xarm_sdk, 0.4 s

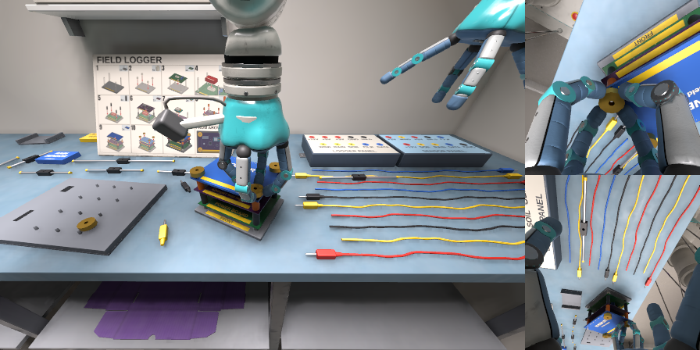R 472 -300 205, -2 15 -99, -82 56 10, 116, tips 0 -65 123, 96 0 109, 0 65 123, -96 0 109. L 369 12 102, 0 0 -100, 27 96 0, 21, tips 0 17 122, 17 0 122, 0 -18 122, -17 0 122. Base. Head 0 34. Camera 165 0 264, 82 0 -57, 0 -100 0
right.set_servo_cartesian([472.2, -299.9, 204.8, 174.0, 6.6, -124.8])
right.set_gripper_position(781)
right.move_thumb(0.0, -64.6, 123.4)
right.move_index(96.0, 0.0, 108.6)
right.move_middle(0.0, 64.7, 123.0)
right.move_ring(-96.0, 0.0, 108.6)
left.set_servo_cartesian([368.6, 11.6, 102.2, 179.8, 0.0, 164.5])
left.set_gripper_position(143)
left.move_thumb(0.0, 16.7, 121.7)
left.move_index(17.4, 0.0, 121.8)
left.move_middle(0.0, -17.9, 121.7)
left.move_ring(-16.8, 0.0, 121.7)
base.move(0.0, 0.0, 0.0)
head.move(0.1, 34.4)

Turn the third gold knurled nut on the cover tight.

right.set_servo_cartesian([472.3, -299.9, 204.9, 174.0, 6.6, -124.8])
right.set_gripper_position(780)
right.move_index(96.1, 0.0, 108.5)
right.move_middle(0.0, 64.4, 122.9)
right.move_ring(-96.1, 0.0, 108.5)
left.set_servo_cartesian([368.4, 11.4, 102.4, 179.9, -0.1, 118.4])
left.set_gripper_position(31)
left.move_thumb(0.0, 6.6, 116.4)
left.move_index(0.3, 0.0, 112.9)
left.move_middle(0.0, -0.9, 112.9)
left.move_ring(-1.5, 0.0, 113.8)
